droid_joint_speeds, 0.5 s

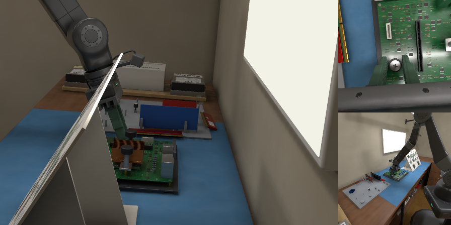R joints 25 41 103 -13 15 22, 492 -285 800, 31 -21 -93, -57 -82 0, 25. Torso joints 379. Base. Camera -111 -1315 1171, 56 79 -26, 83 -56 7

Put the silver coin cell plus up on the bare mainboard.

[0.00, -0.03, -0.01, 0.03, 0.04, -0.03, 0.77, 0.000, 0.000, 0.000, 0.000]
